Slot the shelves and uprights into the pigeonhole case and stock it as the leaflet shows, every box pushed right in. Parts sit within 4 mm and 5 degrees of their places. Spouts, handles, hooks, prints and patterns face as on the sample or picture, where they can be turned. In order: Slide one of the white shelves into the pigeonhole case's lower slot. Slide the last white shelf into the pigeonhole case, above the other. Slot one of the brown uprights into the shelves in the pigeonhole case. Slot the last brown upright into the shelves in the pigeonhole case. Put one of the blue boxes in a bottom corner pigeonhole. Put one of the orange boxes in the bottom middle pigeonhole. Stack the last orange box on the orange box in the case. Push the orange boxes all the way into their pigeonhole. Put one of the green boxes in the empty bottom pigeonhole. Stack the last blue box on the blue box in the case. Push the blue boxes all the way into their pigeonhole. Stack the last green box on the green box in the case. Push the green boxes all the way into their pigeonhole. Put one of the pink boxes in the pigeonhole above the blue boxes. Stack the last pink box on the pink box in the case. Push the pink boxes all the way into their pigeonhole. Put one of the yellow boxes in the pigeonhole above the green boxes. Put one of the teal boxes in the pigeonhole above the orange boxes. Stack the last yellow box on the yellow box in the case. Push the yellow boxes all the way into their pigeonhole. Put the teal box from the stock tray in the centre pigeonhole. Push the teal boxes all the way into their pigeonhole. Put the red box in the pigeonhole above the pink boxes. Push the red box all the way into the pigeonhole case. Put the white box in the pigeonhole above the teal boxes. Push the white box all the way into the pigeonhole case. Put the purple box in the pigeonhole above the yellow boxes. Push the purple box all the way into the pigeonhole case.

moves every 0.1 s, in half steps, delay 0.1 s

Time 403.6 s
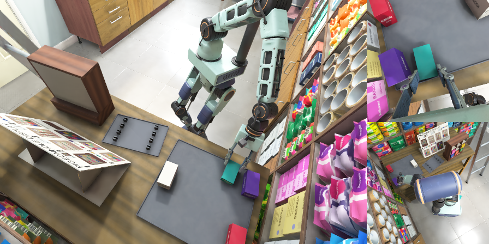C555 R568693330482593467413500549052e575565415

R428452542500498500500
R413466552
R409476558503498499500
R408478560
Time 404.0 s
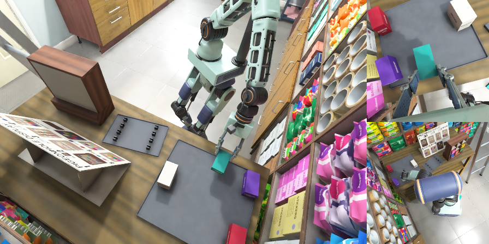C555 R554683339482593467412501548052e566554423

R409478563503498499500
R410480564504498500500
R410482564505498499500
R412484565
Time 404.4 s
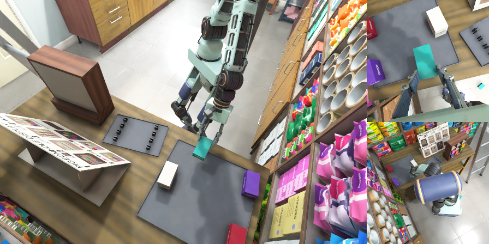C555 R534678352484593468412500547052e553545432

R413484568503498499500
R414484570504498500500
R413484568504498500500
R413484568503498499500
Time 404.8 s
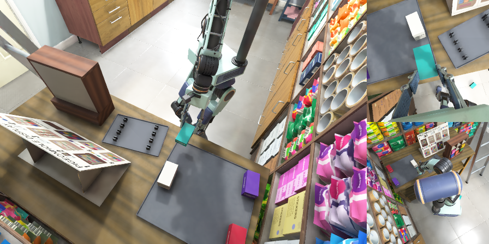C555 R515674367485594470411500545052e540540443

R415484571503498499500
R414484573503498499500
R415486571503498499500
R414488573
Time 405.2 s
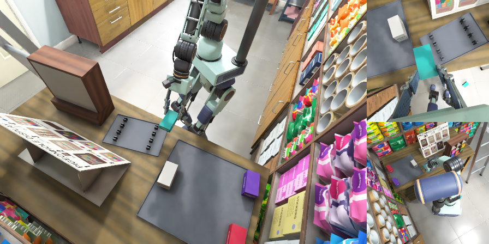C555 R497671382487595471410501544052e532537454

R414486573502498501500
R416486574
R416486574
R416486574501498503500
